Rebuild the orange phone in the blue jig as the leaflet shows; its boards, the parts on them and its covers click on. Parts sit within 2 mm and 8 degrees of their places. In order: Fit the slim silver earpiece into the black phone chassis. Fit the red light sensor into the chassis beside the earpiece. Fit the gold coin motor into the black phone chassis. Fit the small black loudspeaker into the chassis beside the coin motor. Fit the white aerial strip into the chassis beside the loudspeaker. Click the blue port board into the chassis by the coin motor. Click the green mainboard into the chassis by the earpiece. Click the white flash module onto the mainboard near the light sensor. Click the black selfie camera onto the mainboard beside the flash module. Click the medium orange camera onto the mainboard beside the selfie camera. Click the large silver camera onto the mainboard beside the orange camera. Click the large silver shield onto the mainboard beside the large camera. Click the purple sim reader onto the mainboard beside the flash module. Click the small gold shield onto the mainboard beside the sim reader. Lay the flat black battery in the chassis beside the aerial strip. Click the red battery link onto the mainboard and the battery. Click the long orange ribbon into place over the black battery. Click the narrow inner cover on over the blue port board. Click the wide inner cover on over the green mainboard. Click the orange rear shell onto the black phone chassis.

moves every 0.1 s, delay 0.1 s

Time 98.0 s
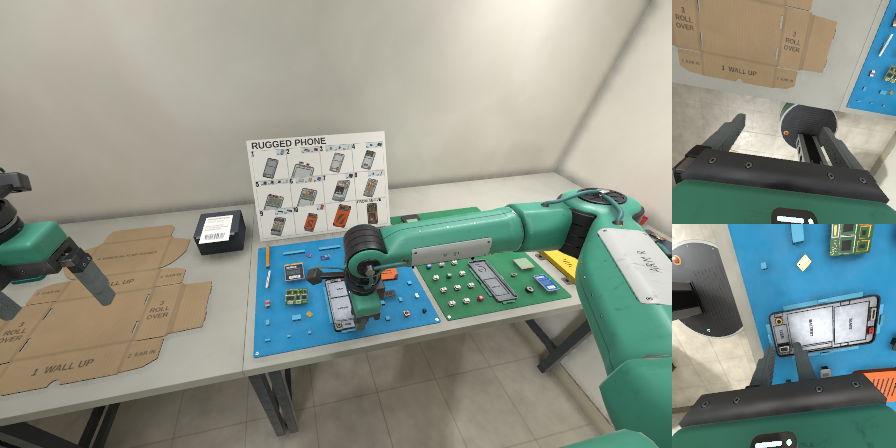C538 R513637333500600500481500598028e605568333 L403583307500600500598500518110e340551242

hold
R501499499500500500500
hold
hold
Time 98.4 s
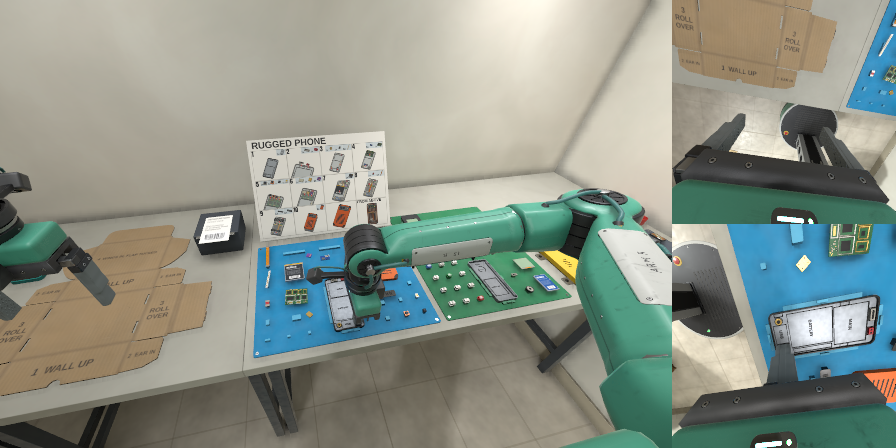C538 R513637333499600500481500598000e606568333 L403583307500600500598500518110e340551242

R501500499
R501502499
R501503500e498497501
R501503500e498497501
R500502499e500503500
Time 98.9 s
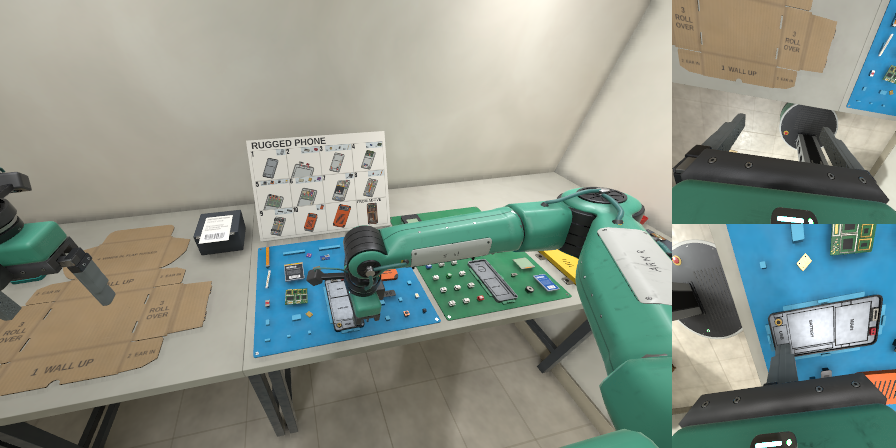C538 R513638333499600500481500598000e605568334 L403582307500600500598500518110e340551242

R501503499e498503500
R501503499e499503500
Re500503500
hold
